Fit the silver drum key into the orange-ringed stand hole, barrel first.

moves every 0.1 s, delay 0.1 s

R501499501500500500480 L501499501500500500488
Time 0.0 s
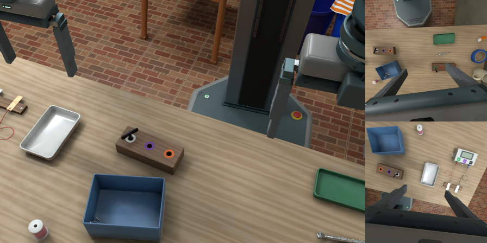C553 R431640393500600500404500528128e410584474 L553617330500600500596500472128e631569360

R503500498500501500500 L500499501
R506502493499502501478 L499500502501499501476e499497501
R511506484498504501500 L496501503501497502500
R517510475497507502480 L493502503502496504488
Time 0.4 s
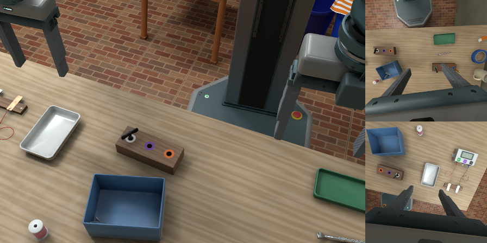C553 R432641390500600499404500530087e410585472 L552617330499600501596501474103e631568360

R523515465496509503500 L489504504503495505500
R528519455495512503480 L486505505505494506487
R531522449494513504500 L482507506506492507500
R533523445493514504480 L479507507506491508488
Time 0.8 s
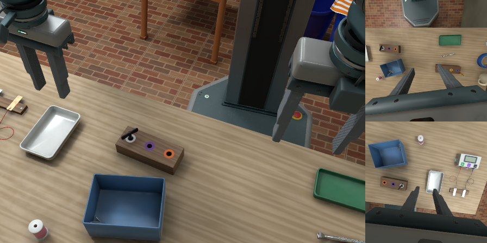C553 R440647376496600495409498541046e414588459 L547619332493600506598508481078e629570360

R534523444493515504500 L476508508506490510500
R535523444493515504489 L475508509507489510491
R535523444493515504500 L475508509507489510500
R534524445492515504500 L475507509507489510500
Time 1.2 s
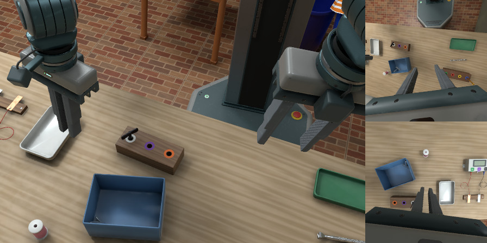C553 R451656357490599490418497557014e424592442 L539622334482598512598519494057e628575359

R532526447492514504500 L476507508507490509500
R530527450493514504500 L478506507506490509500
R527526457494513504500 L482505506505492508500
R522524464494511503500 L486504505504493507500
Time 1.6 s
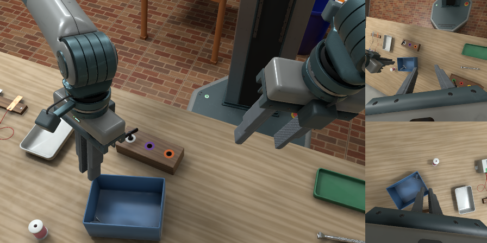C553 R460665339483597485428498570014e436597427 L531624336471594516596529507057e627580359

R517519474495508503500 L489503504503495505500
R511514482496506502500 L492502504502496504500
R507509490 L495500503
L498500502501499501500
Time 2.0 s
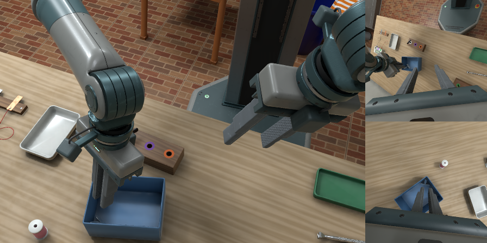C553 R465671331479596483434499576014e443601421 L528626337465592518594533513057e627583359

hold
hold
hold
hold
hold
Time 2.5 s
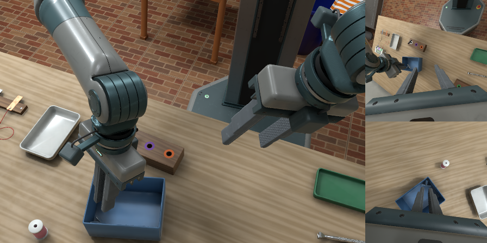C553 R465672331479596482435500576014e443601420 L527626337465592518593533513057e627583359

R501498502 L501498502
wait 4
R500503500
R499508499
R497518498 L501499502
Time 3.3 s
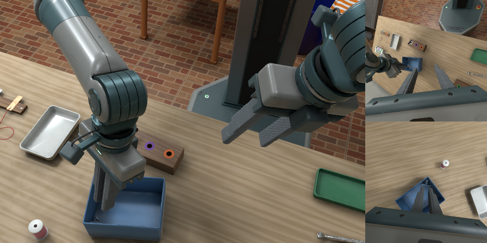C553 R465672331479596482435500576014e443601421 L527626338465592518594533513057e627583359

R495526496
R494530496
R494529496 L501499501
R495523497
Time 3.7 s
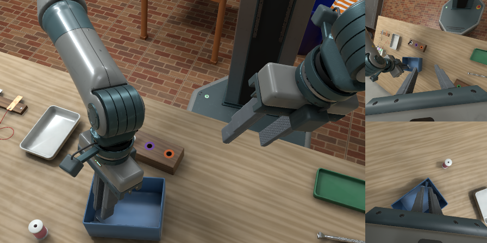C553 R463681330479596483435500576014e445606420 L527626338465592518594533513057e627583359

R497517497
R499511499
R499506499
hold
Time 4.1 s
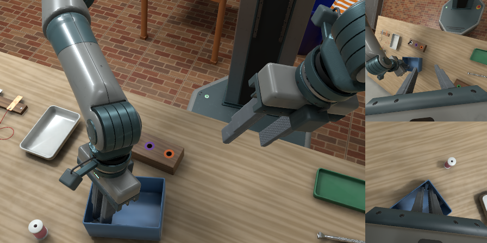C553 R462687328479596482435500576014e446608420 L527626338465592518594533513057e627583359

hold
hold
R501499501499501500486
hold
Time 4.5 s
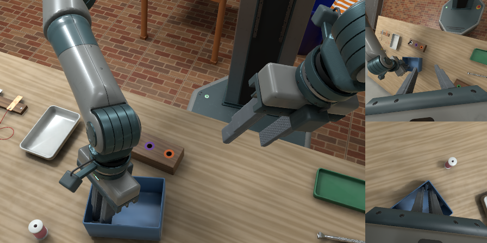C553 R462687328479596482435500576010e446609420 L527626338465592518594533513057e627583359

hold
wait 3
R502494502500500499500 L498500502501498501500
R504488504500501497500 L494501503502497503500
R507477505501502493500 L487503505504494506500
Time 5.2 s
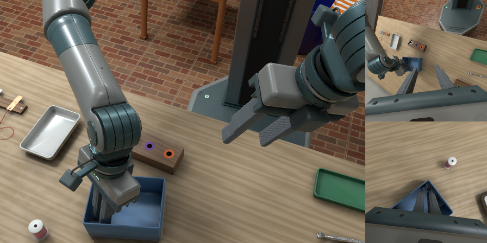C553 R462687328480596482435501576009e446608420 L527626338464592518593533514057e627583359

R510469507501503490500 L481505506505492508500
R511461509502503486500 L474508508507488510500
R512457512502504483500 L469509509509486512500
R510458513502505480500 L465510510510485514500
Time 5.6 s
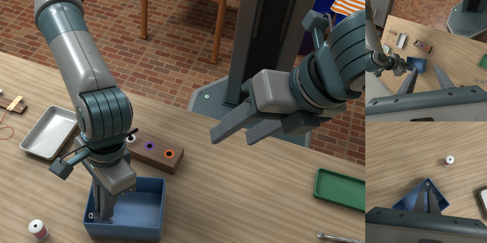C553 R465677331491598483438508578009e441604423 L520628340454587520588540526057e627590359

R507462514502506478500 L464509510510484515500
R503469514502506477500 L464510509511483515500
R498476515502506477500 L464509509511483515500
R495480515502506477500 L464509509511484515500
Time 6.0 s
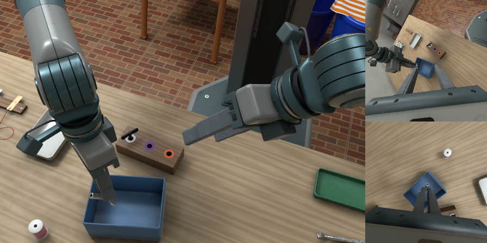C553 R467665335515598485448521583009e435602429 L508632343437575520574549547057e628600360

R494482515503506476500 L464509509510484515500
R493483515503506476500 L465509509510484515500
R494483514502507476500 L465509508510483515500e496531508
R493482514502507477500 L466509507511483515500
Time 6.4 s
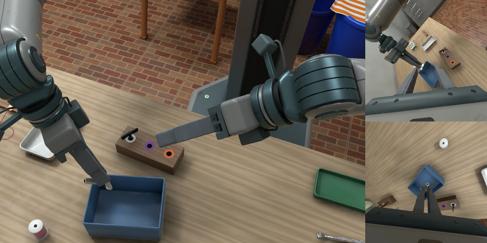C553 R465659340540590485461531587009e430605436 L495635346423561515554552566057e627611363

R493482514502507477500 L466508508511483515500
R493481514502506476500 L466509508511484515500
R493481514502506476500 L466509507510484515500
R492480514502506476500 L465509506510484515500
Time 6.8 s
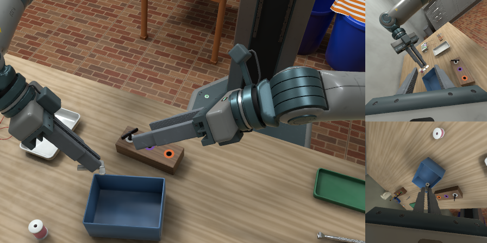C553 R462653344562577482478538590009e427608442 L483639348412546506531549581057e624621366

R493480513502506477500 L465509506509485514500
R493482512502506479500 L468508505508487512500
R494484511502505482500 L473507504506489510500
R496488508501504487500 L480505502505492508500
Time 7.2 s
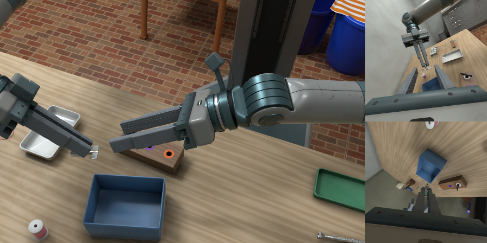C553 R459647348578558479495540591009e425612447 L471642350406533495510543590057e617633372

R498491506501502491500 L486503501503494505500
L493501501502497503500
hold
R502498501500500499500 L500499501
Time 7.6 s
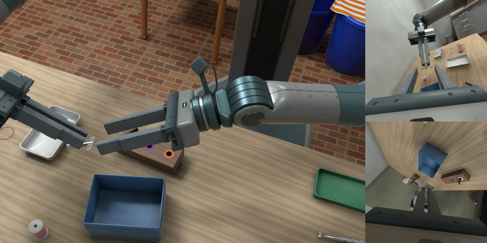C553 R458645350583550477501540592009e425614448 L466644350404528491502540592057e613638375

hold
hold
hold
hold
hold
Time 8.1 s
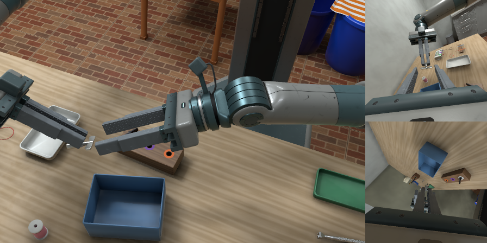C553 R458645350584550477502540592009e425614448 L466644350404527490502539592057e613638375

hold
R503499501
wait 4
L500500501500500501500
L497500501499500502500
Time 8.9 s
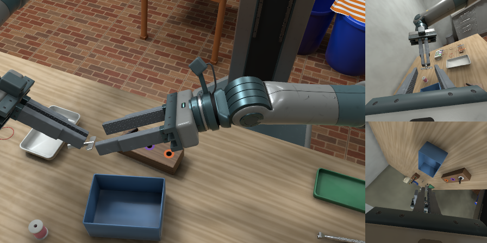C553 R458645350584550477502540592009e425614448 L466644350404527490502539592057e613638375

L493502501499501503500
L490503500499502503500
L488503499499502504500
R501498501 L489503499498502504500
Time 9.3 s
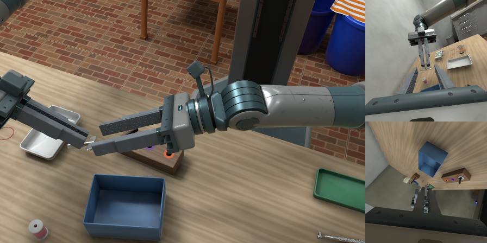C553 R458645350584550477502540592009e425614448 L463645350403524492502540592057e610637375

L491503499498501504500
L494501500
L497500501
L499499501500500501500
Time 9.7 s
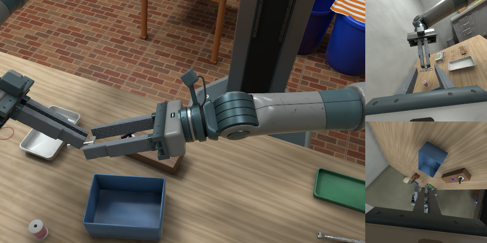C553 R458645350584550477502540592009e425614448 L459646349402520493502542591057e608637376

hold
L501498501500500501460
L502498501500500500460
L502498502500500500460
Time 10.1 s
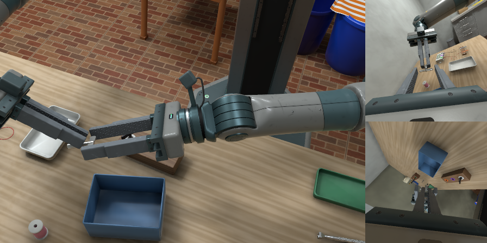C553 R458645350584550477502540592009e425614448 L459646349402519493502542591044e608637376

L502498502500500500490
L502498502500500500490
L502498501500500500490
hold
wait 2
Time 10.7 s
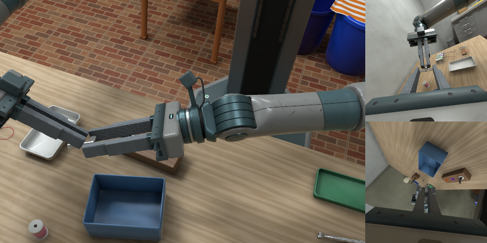C553 R458645350584549477502540592009e425614448 L459646349402520493502542591044e608636376

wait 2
R501499502500500500510
R501499502500500500508
L501498502
hold
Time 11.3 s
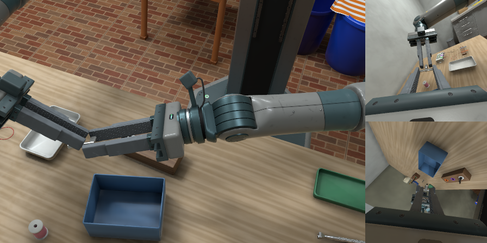C553 R458645350584549477502539592017e425614448 L459646349402520493502542591044e608636375

R499497502
R495494503
R487490505 L502499503500500499500
R478484507 L504500504500500497500
R470480508 L507502506501500494500
